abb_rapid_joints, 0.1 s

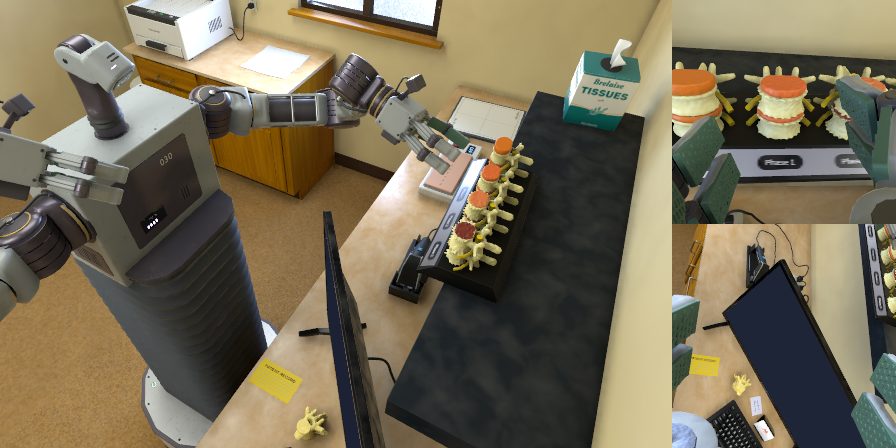R joints 98 72 -25 130 -50 90 -10, 281 -181 1529, 44 63 -64, 89 -19 42, 112. L joints 71 48 -37 115 -139 80 63, 672 230 1450, 94 -9 -34, 4 -93 36, 81. Torso joints 454. Camera 811 -440 1957, -34 59 -73, 87 49 -1
T_ROB_R: MoveAbsJ [98.0,72.1,-25.2,129.6,-50.2,90.1,-10.2], vmax, fine, tool0;
T_ROB_R: g_MoveTo 111.9;
T_ROB_L: MoveAbsJ [71.0,48.4,-37.3,115.2,-139.1,79.8,63.4], vmax, fine, tool0;
T_ROB_L: g_MoveTo 81.5;
Set_torso [454.3];

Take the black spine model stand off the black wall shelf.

T_ROB_R: MoveAbsJ [98.1,72.0,-25.2,129.5,-50.3,90.2,-10.2], vmax, fine, tool0;
T_ROB_L: MoveAbsJ [63.3,49.8,-31.2,118.1,-139.0,74.2,75.5], vmax, fine, tool0;
T_ROB_L: g_MoveTo 88.4;
